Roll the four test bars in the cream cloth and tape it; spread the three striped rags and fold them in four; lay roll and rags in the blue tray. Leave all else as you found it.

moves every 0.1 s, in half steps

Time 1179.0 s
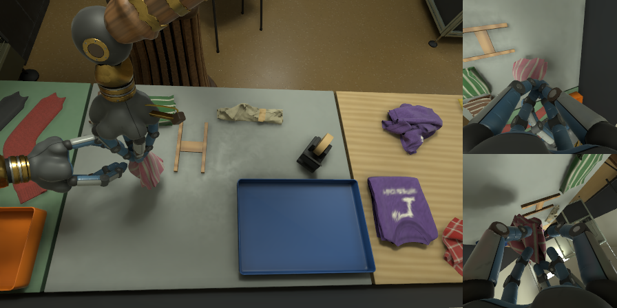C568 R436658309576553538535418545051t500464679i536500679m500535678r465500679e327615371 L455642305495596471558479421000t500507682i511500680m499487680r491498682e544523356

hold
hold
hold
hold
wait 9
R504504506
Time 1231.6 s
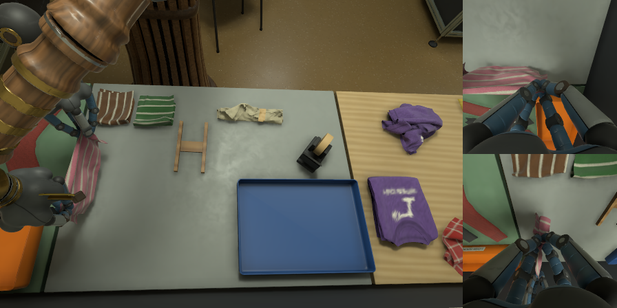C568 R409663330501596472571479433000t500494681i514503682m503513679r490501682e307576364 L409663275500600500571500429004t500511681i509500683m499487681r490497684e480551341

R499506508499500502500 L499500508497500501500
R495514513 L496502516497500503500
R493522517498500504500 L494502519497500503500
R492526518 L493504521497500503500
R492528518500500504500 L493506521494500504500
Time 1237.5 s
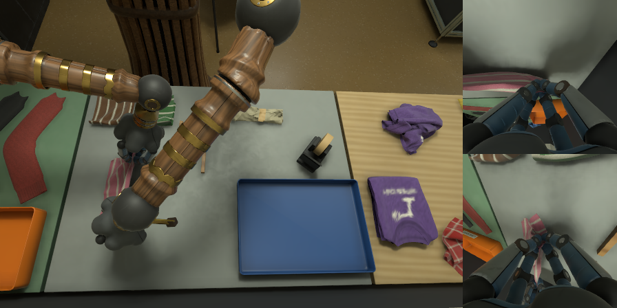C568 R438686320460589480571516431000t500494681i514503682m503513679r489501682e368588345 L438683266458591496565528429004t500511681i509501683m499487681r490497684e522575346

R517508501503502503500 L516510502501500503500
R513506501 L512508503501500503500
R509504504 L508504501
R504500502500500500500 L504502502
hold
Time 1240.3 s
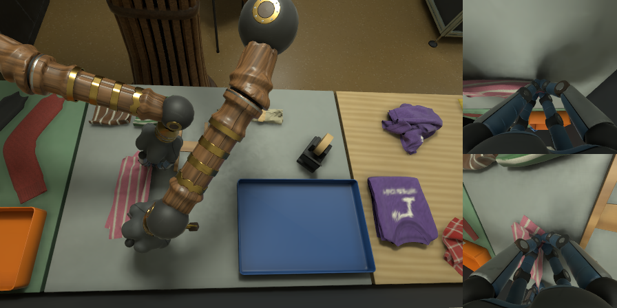C568 R450693320459591492567524430000t500493681i514503682m503513679r489501682e383593347 L450693266458591500564530429004t500511681i509501683m499487681r490497684e524583349

R497498501500502500500t500523485i463497474m497470479r537499473 Lt500475483i464499476m501534475r541503473
R499498502503502499500t500506492i484497486m497489490r515499486 L499498502t500492492i484499488m501512490r519503487
Rt500484497i508497495m497510498r487499497 L501498503499500497500t500513497i512499496m501490496r489503495
R499496502501500498500t500476498i517497498m497519501r479499499 L501496503t500519499i522499496m501481499r479503497
R501496503t500475500i520497500m498522504r474500501 L501494503499500497500t500520500i526498497m502479500r475503498
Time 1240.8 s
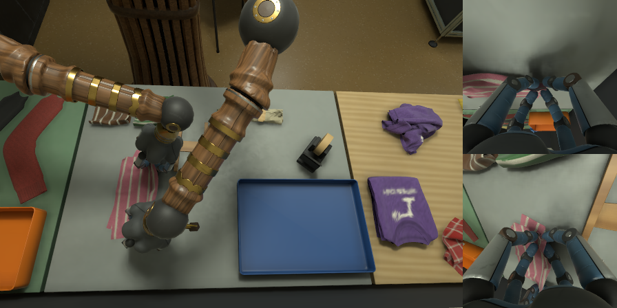C568 R450693320460591493567524430020t500480678i519501677m500520676r481500679e382593347 L450693265459591499565529429022t500522678i516500679m500480677r484500679e524582349

R502496501502500496500t500486501i514499502m499513503r486500500 L501496503500500496500i518499500m501486502r481501499
R504496502t500497500i505500501m500504501r496500499 L503496503t500504500i507500501m500496501r493500499
R502496501502500496500 L503496503501500498500t500500501r499500500
R504496502502502494500 L505494504500500496500t500499500i499500500r501500500
R506494502502502494500t500501500i499500500 L506492502500500494500i498500499m500502499
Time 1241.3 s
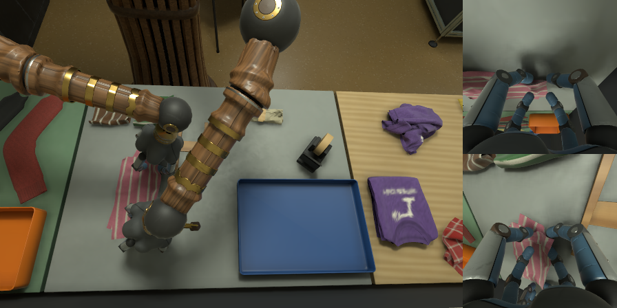C568 R451692320463593495567523429045t500468679i532500679m500532679r468500679e381593347 L452693266462592499566527429045t500532679i532500679m500468679r467500679e524580348

R507492503503502493500 L507492503500500494500t500495498i493500497m500507497r506500497
R510492502503502493500 L509492504499500491500t500493497i490500496m500510496r510500496
R508494501503500493500 L510492502499500491500r508500497
R510494502503500493500 L507490503500500494500t500504501i505500502m500495502r496500502
R508494501502502494500 L507492503500500496500
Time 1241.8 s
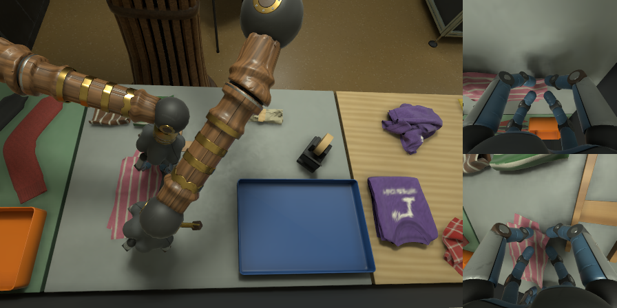C568 R455691320469595498568521430044t500468679i532500679m500532679r468500679e380594347 L455691266468595500567523430036t500529677i527500677m500473677r473500677e524577347

R504494502502502496500 L506494502500500496500t500505502
R501496503
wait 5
L497496503
hold
hold
hold
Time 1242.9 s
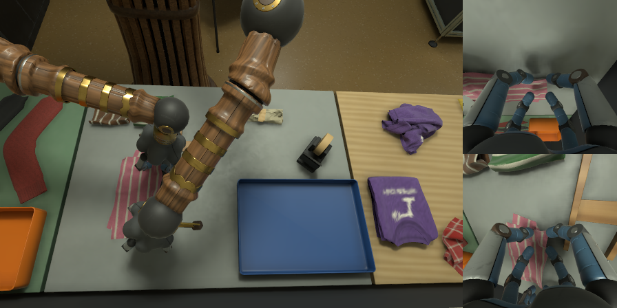C568 R455690320470595499568521429044t500468679i532500679m500532679r468500679e380594347 L455691266469595500568522430043t500532678i531500678m500469678r469500678e524576347

R495488502502500496500t500494500i506500500m500505500r495500500 L500488504501494498500t500506500i507500500m500493500r493500500
R491478501501500492500t500488500i511500500m500511500r489500500e476488494 L501480509502490494500t500512500i512500500m500487500r487500500
R487470499500500489500t500486500i514500500m500514500r486500500 L504470512504484491500t500514500i514500500m500486500r486500500
R486466498499500487500 L504466512505480489500r490500501
R484464498500500485500 L507464514505480489500e488460486
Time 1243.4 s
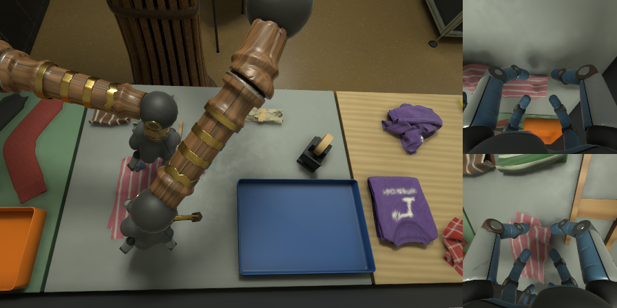C568 R454685320477597499569516429071t500454679i545500679m500545679r455500679e371591346 L457686267475597499577519439071t500546678i545500678m500455678r455500678e526569346

R482464497502500486500 L505464513506482490500
R482470497500500489500 L505468513506484490500
R482476497499500491500 L505476515506484492500
R482480497499500491500 L504480512504476495500
R481484494501500492500 L506482511505468498500
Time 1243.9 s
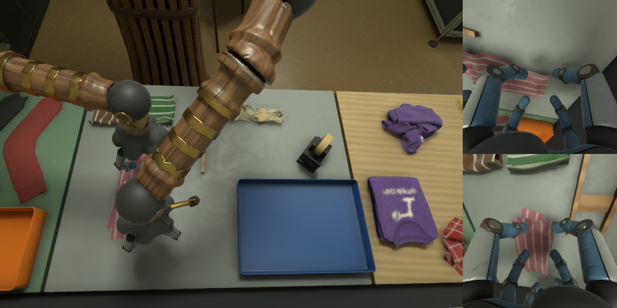C568 R449677318488599499571508430074t500453679i547500679m500547679r453500679e359590347 L459678270482598499588515455074t500547678i547500678m500454679r453500679e526558345

R477486493501500492500 L505486513507464499500e494484498
R476488494501500492500 L505486513507464499500
R473488493501500492500e465496505 L504486512507466499500
R471488492501500492500 L505486513504468500500
R472488490499500493500 L505486513504468500500
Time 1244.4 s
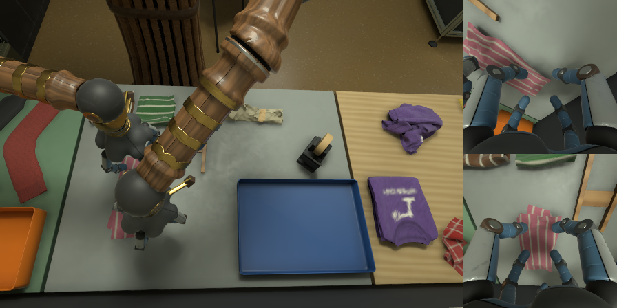C568 R443674316496600500571503430074t500453679i547500679m500547679r453500679e348590349 L460675273484599499598516487074t500547678i547500678m500454679r453500679e528552345

R470488490499500493500 L505486513504468500500
R468488489500500494500 L504488512506470500500
R466488488500500494500 L503488514507470499500
R466490488500500494500 L503490514505472498500e506506502
R466490488500500494500 L505488513504472500500
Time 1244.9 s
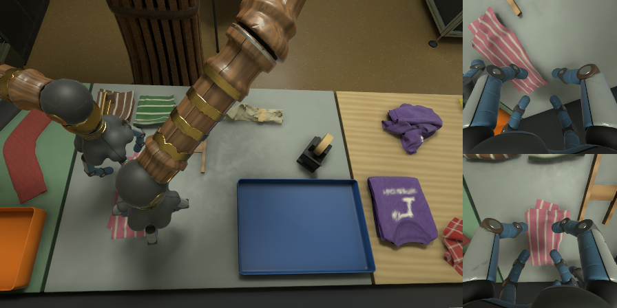C568 R435672312502600499571498430074t500453679i547500679m500547679r453500679e337590352 L462672276485599499597515517074t500547678i547500678m500454679r453500679e530548346

R466490488500500494500e470494509 L505488513504474500500
R465490485500500496500 L506488511504476500500
R463490485500500496500 L504490512504476500500
R464490487500500494500 L503492514504476500500
R464490487 L504490512503478499500
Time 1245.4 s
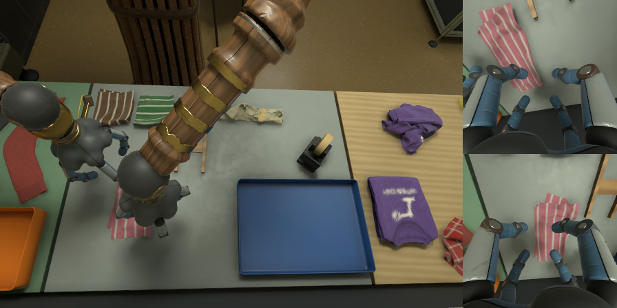C568 R425669308507600500571495430074t500453679i547500679m500547679r453500679e328589356 L463670279485599499590514541074t500547678i547500678m500454679r453500679e532545347

R465492485500500496500 L505490513503480499500
R467492486500500496500 L505490513504480500500
R464494487500500496500 L504492510504482500500
R466494488e481496509 L504494510502484501500
R467494486499500497500e482494508 L504494512502484501500
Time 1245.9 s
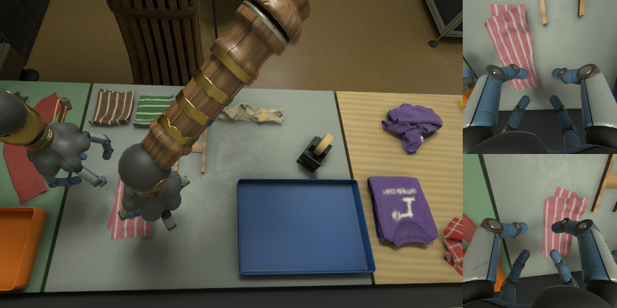C568 R416668304511599500571492430074t500453679i547500679m500547679r453500679e320589360 L464668282486599499581512557074t500547678i547500678m500454679r453500679e534541348

R470494488500500496500e484496506 L504492510503486499500e506512500
R470494488 L502492510503488499500e506518500
R472494488 L502494510502488501500e504514500
R473494491501500498500 L502496510502488501500
R475496492 L503496508502490501500
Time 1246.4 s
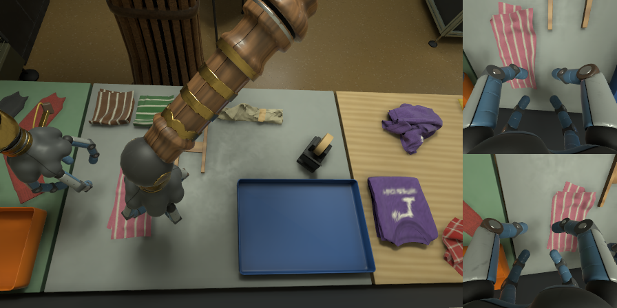C568 R408667300514599500571490430074t500453679i547500679m500547679r453500679e315588362 L465667284486599500573511567074t500547678i547500678m500454679r453500679e536541349

R478496491 L501494507500494500500
R480496492498500499500 L501494507500494500500
R482496492 L504496506
R484496496 L502498505501496498500
R488498497 L500498504
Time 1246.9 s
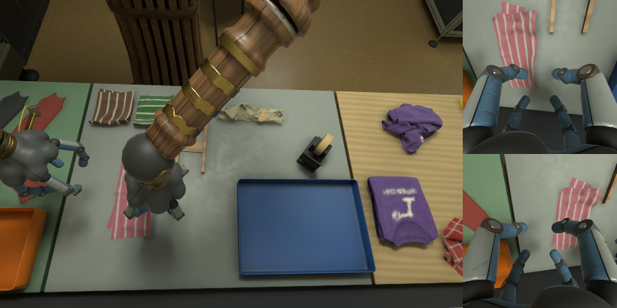C568 R403666298515599499570489430074t500453679i547500679m500547679r453500679e312588364 L466666285486599499570510571074t500547678i547500678m500454679r453500679e537540349

R493498497 L500498504
R498498499501500498500
R501498503
hold
hold
hold
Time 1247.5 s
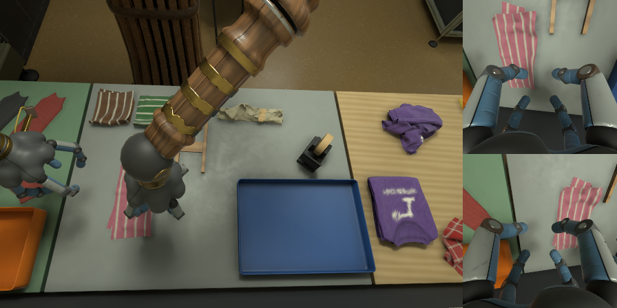C568 R402666297515599500570489430074t500453679i547500679m500547679r453500679e311588365 L466666285487599499570510571074t500547678i547500678m500454679r453500679e537539349

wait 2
R501498503
L502500501
hold
L501498503
hold
R503498503499500502500t500502500i497500500m500497500r503500500 Lt500498500i498500500m500502500r503500499
R504500510497496503500t500508500i491500500m500491500r509500500 L501500507501500503500t500493500i493500500m500508500r509500499
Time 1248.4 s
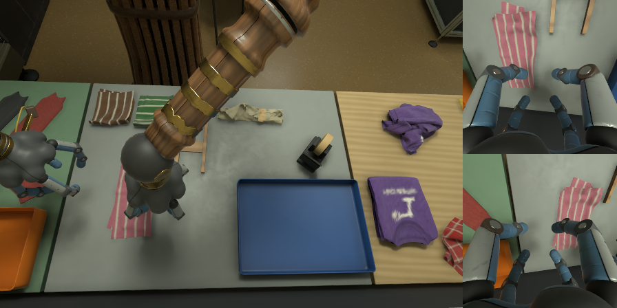C568 R402666297515599500570489430073t500454679i546500679m500547679r453500679e312588365 L466667285487599499570510571073t500547678i546500678m500454679r454500679e537540349

R509500521495492502500t500511500i488500500m500487500r512500500 L501500509503500503500t500489500i489500500m500511500r512500500
R511502526494490504500t500512500i487500500m500487500r512500500 L502502512506500502500t500489500i489500500m500511500r511500500
R513504531491486505500t500512500i487500500m500487500r513500500 L499502513506500502500t500489500i489500500m500512500r511500500
R514506534489484506500t500512500i487500499m500487499r513500499e502492496 L498506514506502502500t500489500i488500500m500512500r512500500
R517506537488482508500t500512500i487500499m500486499r513500499 L500506515506502502500t500489500i488500500m500512500r512500500
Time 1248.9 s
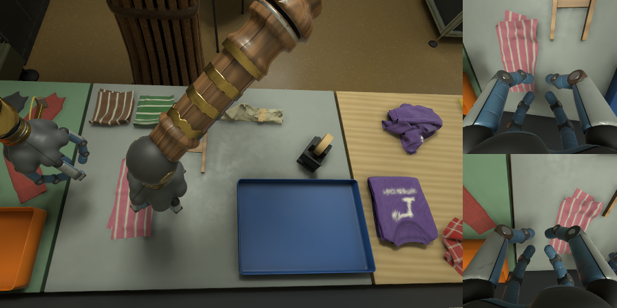C568 R405667304510599493579487441032t500474679i526500679m500526679r473500679e310587366 L466668288484599505570508571036t500528679i529500679m500472679r472500679e538542349

R518506540488480508500t500511500i489500500m500492500r512500500 L499506517507500505500t500489500i488500500m500512500r512500500
R520508541488478508500t500505497i491500496m500491496r509500496 L499508519508500506500t500498499i497500498m500504498r504500498
R522510542485478509500t500501500i498500500m500498500r501500500 L499508519509500504500t500491496i486500493m500515493r515500493
R522510542485476511500t500502500i497500499m500497499r503500499 L499510519509500504500t500496500i496500500m500504500r504500500e498522499
R522510542485474511500t500511496i486500493m500486493r514500493 L499510519509500504500t500498501i500500502m500501502r501500502
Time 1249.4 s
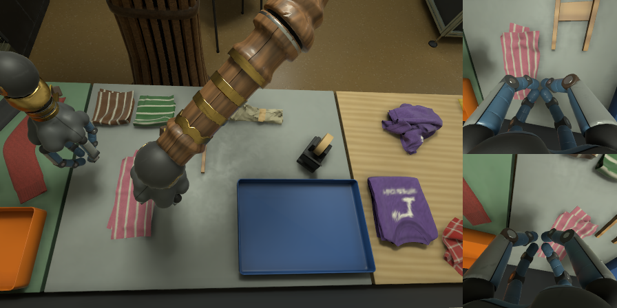C568 R411670315504598481591488461015t500482678i516500678m500517678r483500678e311586365 L465671293480597512570505572012t500517677i516500677m500485677r485500677e540547350

R522510540485474511500t500500501i500500501m500499501r500500501 L499510519508502506500t500500502i502500503m500497503
R523512538485474511500t500502499i497500499m500497499r503500499 L498510521508502506500t500495497i493500496m500508496r508500496
R523512533483474510500t500503499i495500498m500495498r504500498 L498512521509500504500t500487493i480500489m500520488r520500488
R522514531483474510500t500501500i499500500m500499500r501500500e520490482 L498512521509500504500t500500501i499500500m500501500r501500500
R522514526485474511500t500497502i505500503m500504503r496500503e523492481 L496512520510500506500t500502502i502500502m500499501r499499501
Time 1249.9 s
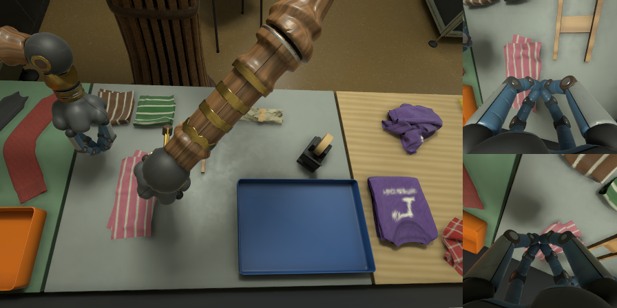C568 R417674323501594467599494486007t500486677i512500677m500513677r487500676e315585362 L464674298476595521570502571006t500514677i513501676m500488676r488501676e541553350

R523512523485474511500e525496482 L497512518510502506500m500498501r498499501
R523512518485476509500 L497512518509502504500t500502501i503499502m500496502r496499502
R521514511491486505500 L494512519
R521516507m500501500r499500500 L492514518
R523520507 L492516520i501500501r498500501e493512497
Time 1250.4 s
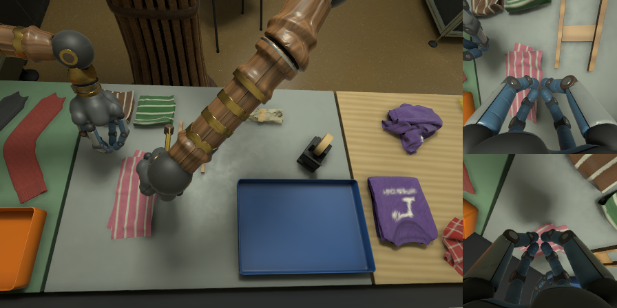C568 R423678326501591459600499500013t500483679i516500679m500516679r484500679e321586358 L463678303474593526571500571013t500516678i516500678m500484678r484500679e542558351

R524522506500500500500 L489518521e489508495
R526522506 L487520521
R526522506 L487522521
R526524506 L486522522
R526524504 L485520520
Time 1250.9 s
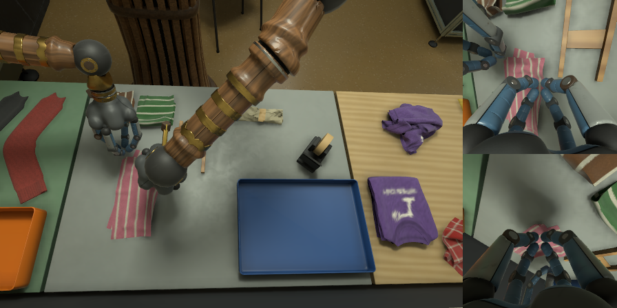C568 R430685327501591459600499500014t500483679i516500679m500517679r483500679e328591356 L459684308474593526571500571013t500517679i517500679m500484678r483500679e541560351

R524522504 L485520520
R524522506 L486520518
R520520504 L487518516
R517516505 L488516514
R514514504 L490512513
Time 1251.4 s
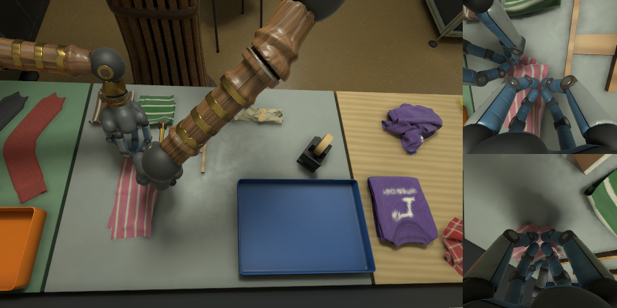C568 R436691327501591459600499500014t500483679i516500679m500517679r483500679e335596356 L456690312474593526571500571013t500517679i517500679m500484678r483500679e539563350

R510510502e513502495 L492508510e488508497
R506504502 L495504507e489504495
hold
hold
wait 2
R499502502 L499502502
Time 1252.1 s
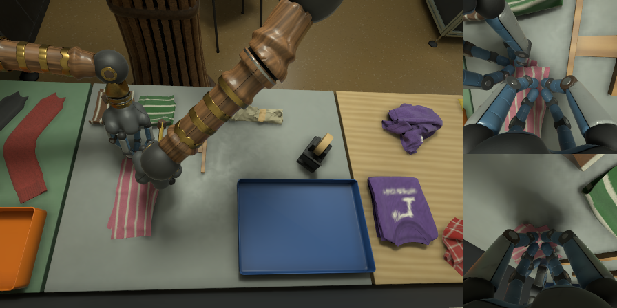C568 R437692327501591459600499500014t500483679i516500679m500517679r483500679e337597355 L455691313474593526571500571013t500517679i517500679m500484678r483500679e538563350

R497506501 L499506502
R497508501 L497510501
R498508499 L497512501
R498510499 L497512503
R497510501 L499512502
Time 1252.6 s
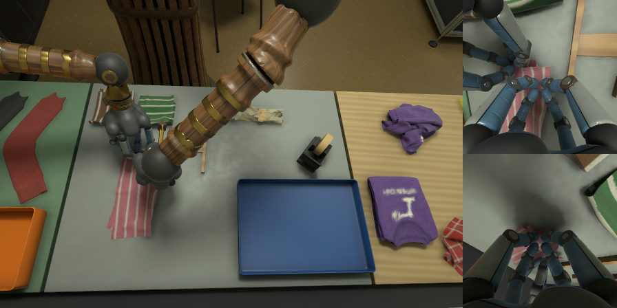C568 R436694327501591459600499500014t500483679i516500679m500517679r483500679e337598356 L455694313474593526571500571013t500517679i517500679m500484678r483500679e537566350

R497508501 L499510502
R497506501 L499508502
hold
hold
hold
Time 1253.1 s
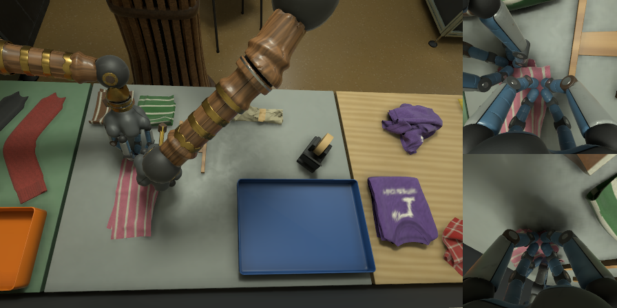C568 R436696327501591459600499500014t500483679i516500678m500517679r483500679e337599356 L455696313474593526571500571013t500517679i517500679m500484678r483500679e537568350

R497498501 L501498503
R496498500i502500501 L504498502
R494500500 L506498502
R492500499 L506498502
R489500500i503500501 L506498500
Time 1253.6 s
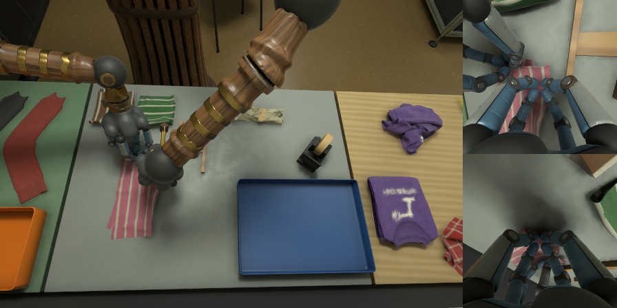C568 R435696326501591459600499500014t500483679i516500679m500517679r483500679e335598356 L456696313474593526571500571013t500517679i517500679m500484678r483500679e538568350

R489500500 L506498500
R487498499i503500501 L508498501
R488498497i503500501 L508498501
R488500497i503500501 L508498501
R487500499 L508498501e496502498
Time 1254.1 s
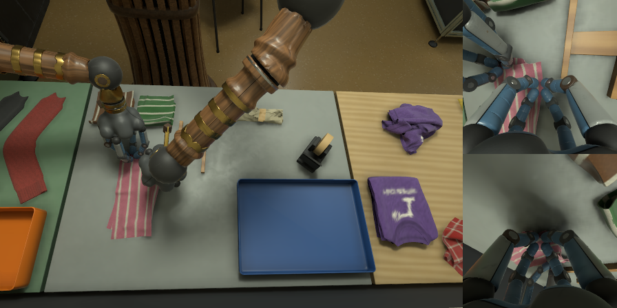C568 R432696325501591459600499500014t500483679i517501678m500517679r483500679e333598357 L458696313474593526571500571013t500517679i517500679m500484678r483500679e539568351

R489500500 L508498501
R489500500 L506498500
R489500500 L506500500
R492500499i502499502 L506498500
R494500500 L506498502
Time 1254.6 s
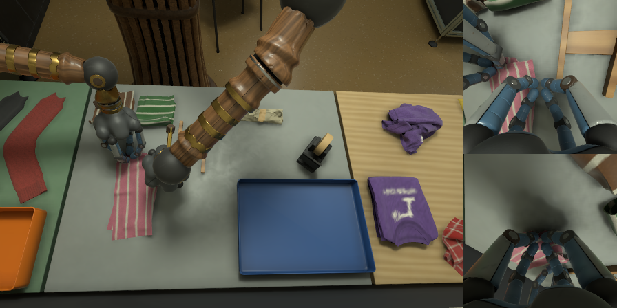C568 R429696325501591459600499500014t500483679i516501678m500517679r483500679e331597358 L460696312474593526571500571013t500517679i517500679m500484678r483500679e540567351

R496500500 L504498502
R497500501i503499502
hold
Ri504499502
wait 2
L497492503
L494486504
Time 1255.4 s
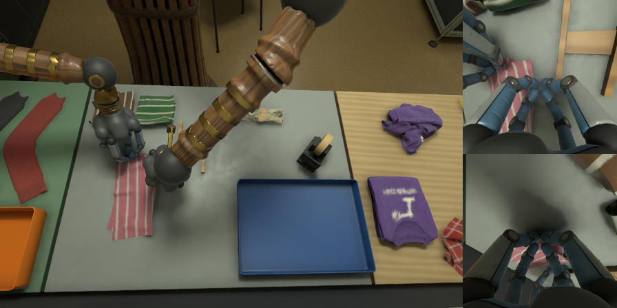C568 R429696325501591459600499500014t500483679i516500679m500517679r483500679e330597358 L461695312474593526571500571013t500517679i517500679m500484678r483500679e540567351

Ri505499502 L490484502
L488486504
L483490504
L481494503
L477496503e480502492
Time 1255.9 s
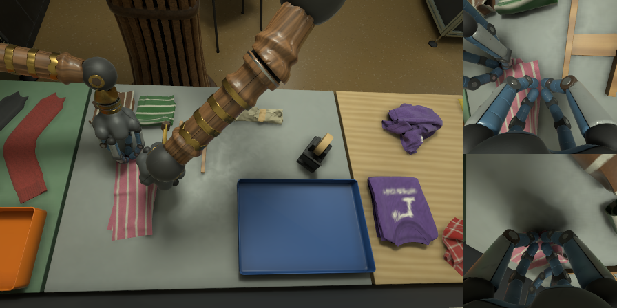C568 R429696325501591459600499500014t500483679i516500679m500517679r483500679e330597358 L457692313474593526571500571013t500517679i517500679m500484678r483500679e539565351

L474498504e476500490
L479498504
Ri505499502 L485498505
L492500503
L497502503
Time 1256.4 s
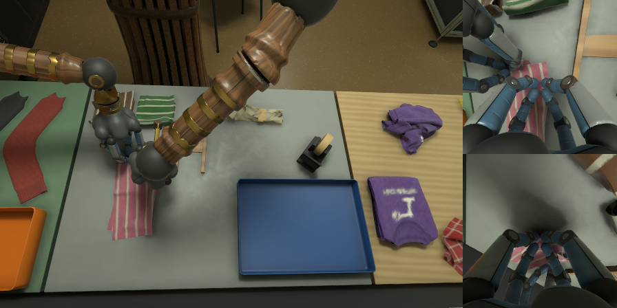C568 R429696325501591459600499500014t500483679i517500679m500517679r483500679e330597358 L452692313474593526571500571013t500517679i517500679m500484678r483500679e536565349

Ri505499502 L499506502
L499508502
L499510502
L499510502
R499502502 L498510504
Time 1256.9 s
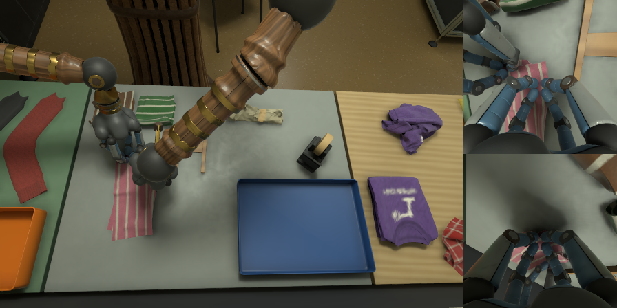C568 R429696325501591459600499500014t500483679i517500679m500517679r483500679e330597358 L452695313474593526571500571013t500517679i517500679m500484678r483500679e535567349

L498506504
L499502502
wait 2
Ri506499503 L501500503
Lr498500501
L504500502
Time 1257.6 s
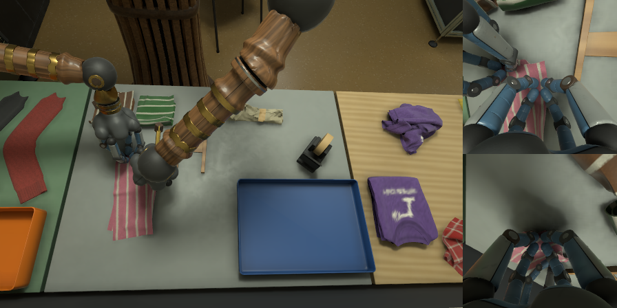C568 R429696325501591459600499500014t500483679i516500678m500517679r483500679e330597358 L452696313474593526571500571013t500517679i517500679m500484679r485500678e535568349

L506500500r497501501
Ri506500503 L508500501
L510500502
Ri506500504 L511500500r496501502
L511500500
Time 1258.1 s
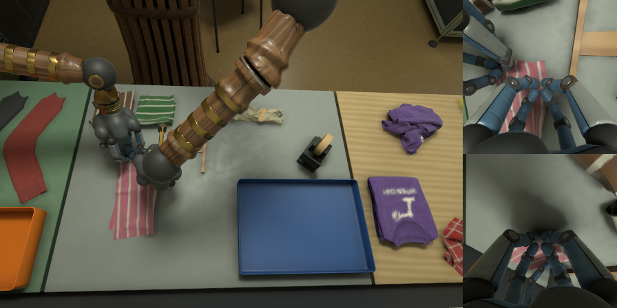C568 R429696325501591459600499500014t500483679i516500679m500517679r483500679e330597358 L455696313474593526571500571013t500517679i517500679m500484678r485500678e536568350

L511498500r495501502
L511498500r495501503
L511500500r495501503
L508500501
Ri507499503 Lr494501503
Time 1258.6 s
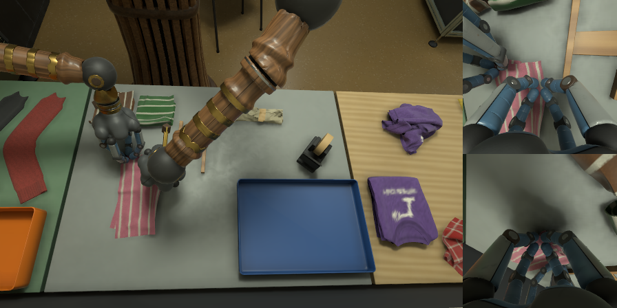C568 R429696325501591459600499500014t500483679i516500679m500517679r483500679e330597358 L457696313473593526571500571013t500517679i517500679m500484678r485500678e538568351

hold
hold
R497494501i508499503 L500492500r493501503e494494498
R497484503 L502482501e497488497
R497476503 L502472501e503486499
R494472504i499500499 L501470503r502499499e503486499
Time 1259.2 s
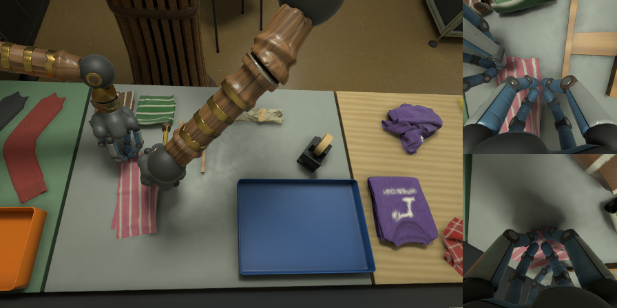C568 R428693325501591459600499500014t500483679i523499682m500517679r483500679e329595358 L458693312474593526571500571013t500517679i517500679m500484678r479501681e539565351

R495474502i495501498 L502472501r504499498
R496480500i494501497 L502478501r504499498
R497488501 L502488501r503500499
Ri498500499
L499498502
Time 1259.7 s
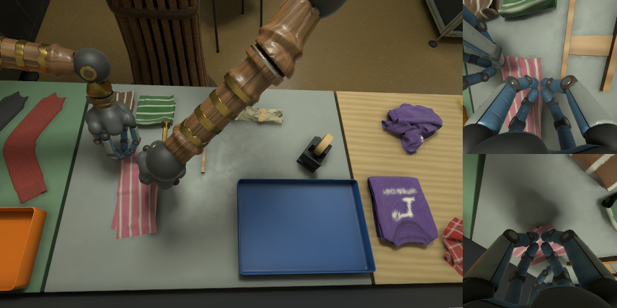C568 R427689325501591459600499500014t500483679i517500679m500517679r483500679e327593358 L458689312474593526571500571013t500517679i517500679m500484678r483500679e540562351

hold
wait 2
R498496499501504498500t500494500i505500500m500506500r494500500 L505496498498500499500t500506500i506500500m500494500r494500500
R497496492506508496500t500489500i511500500m500511500r488500500 L509496493496500498500t500511500i511500500m500488500r489500500
R493496486509514495500t500484500i516500500m500516500r484500500 L513494490494498498500t500516500i516500500m500484500r484500500
R491496485509516493500t500483500i518500500m500518500r482500500e495498502 L513494490493498495500t500517500i518500500m500482500r482500500
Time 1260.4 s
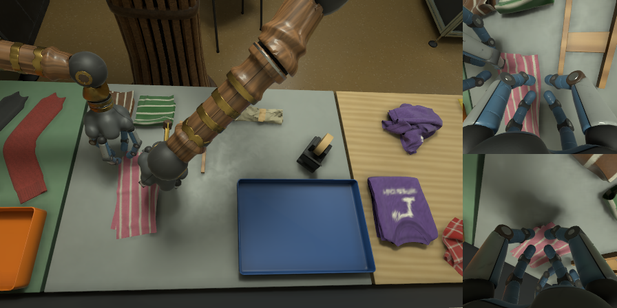C568 R427689323501593463600497494034t500472679i526500678m500526679r474500678e326594358 L460688311474594524570501571034t500528679i526500679m500474678r474500679e541561351

R492494484512518492500t500483500i519500500m500519500r481500500e494500504 L514492488493500495500t500517500i519500500m500481500r481500500
R491494481514522493500t500487500i515500500m500515500r485500500e493506506 L514492486493500495500t500513500i515500500m500485500r485500500
R490494478515524491500t500492500e494512508 L517494485492500494500t500508500
R490494476515526489500e494512508 L517494485490500494500
R490494476515528489500 L517492485490500494500
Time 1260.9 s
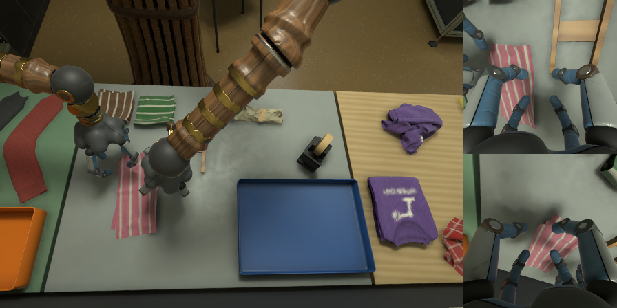C568 R424687317503597476595490470073t500453679i546500678m500546679r454500678e324595360 L465687305480597516570503571073t500546679i546500679m500454678r454500679e541556351

R490496476518528488500 L517492485490500494500e502494501
R491496475518528488500 L515494485488498493500e504502502
R491494475518530488500 L514496486488498493500e502500501
R492496477518530488500 L512496488488500493500e500500500
R493498475518530488500 L509496489488500493500e498500499
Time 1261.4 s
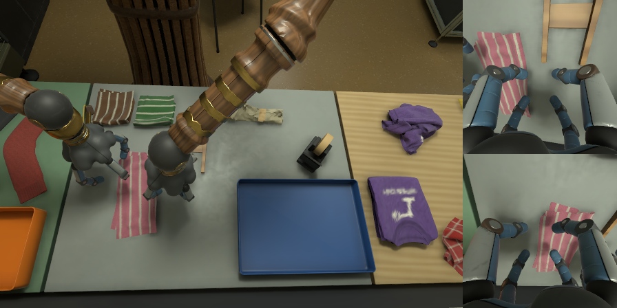C568 R422687310509599492581488443073t500453679i547500678m500546679r453500678e324599363 L469686301486599505570506571073t500547679i546500679m500454678r454500679e543553351

R495498476518528488500 L506496490490500494500e496502498
R498496480515526489500 L504496491490500494500e496504498
R500500480509516495500 L500498494494500493500e491506496
R501502481503506503500 L498500495498500495500
R502504479499500508500 L497502492499500493500
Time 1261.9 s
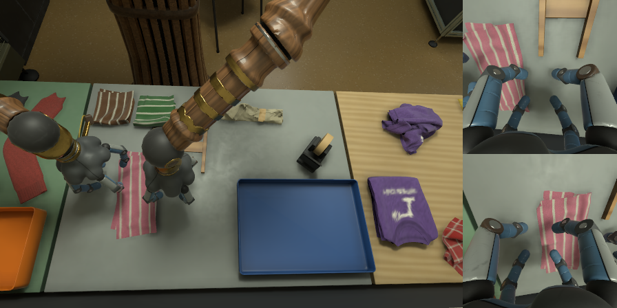C568 R422687304512599500570491429073t500453679i547500678m500546679r453500678e326601362 L470686298491600500570506571073t500547679i546500679m500454678r454500679e542552351

R505506478498500510500 L497502492499500493500
R505510478499500508500 L497502492500500494500
R504512480499500508500 L498504495500500494500
R503512482498500510500 L497506497499500493500e478516491
R505510483498500510500 L497506497499500493500e483526493
